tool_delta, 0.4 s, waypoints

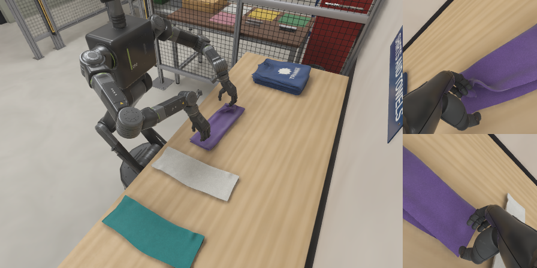R -14 901 879, -22 97 12, 85 25 -46, 47, tips 15 16 124, 21 78 125, 4 78 126, -13 78 122, -28 80 109. L 136 899 1136, -22 97 12, -85 -25 46, 50, tips 15 -16 124, 20 -85 125, 4 -78 124, -13 -79 122, -28 -80 109. Base. Camera 1761, 0 72 69, 100 0 0

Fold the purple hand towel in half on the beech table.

R534511503516500500501t500500500i500500500r500500500l500500500 L533489502484500500496t500500500i501507500m500499500l500500500 B500500500
